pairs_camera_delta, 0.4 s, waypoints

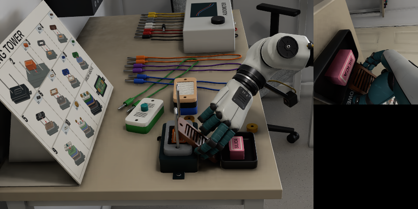R 100 77 961, -65 63 43, -16 44 -89, 66, tips 15 6 124, 24 87 125, 7 87 125, -10 40 66, -22 39 60. Base. Camera 1441, -8 -87 -50

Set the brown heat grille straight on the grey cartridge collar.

position x=+0 y=+0 z=+0 grip=-26 thumb thumb_x=+0 thumb_y=+14 thumb_z=+0 index index_x=+0 index_y=-8 index_z=+0 middle middle_x=+0 middle_y=-8 middle_z=+0 ring ring_x=+0 ring_y=+0 ring_z=-2 little little_x=+1 little_y=+0 little_z=-2 | base forward=+0 left=+0 turn_left=+0.0
